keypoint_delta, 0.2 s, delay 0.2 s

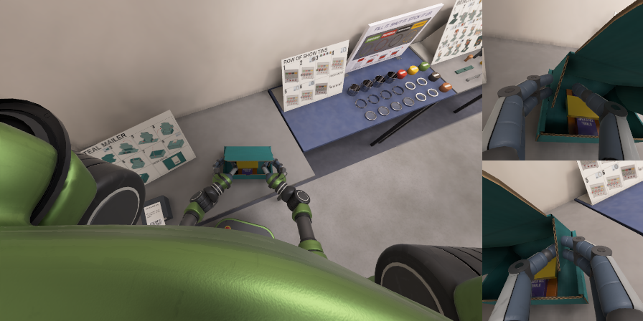R 142 876 362, -12 33 94, 98 22 5, 0, tips 0 -10 145, 12 5 145, -12 5 145. L -70 876 359, 11 33 94, 98 -21 -4, 29, tips 0 23 145, 12 -22 146, -12 -23 147. Base. Camera 1015, 0 92 39, 100 0 0

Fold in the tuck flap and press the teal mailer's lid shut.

R500501500499499501499499501t500520489i500489495m500489495 L497462448502512495510500501t500500500i500500500m500500500 B500500500
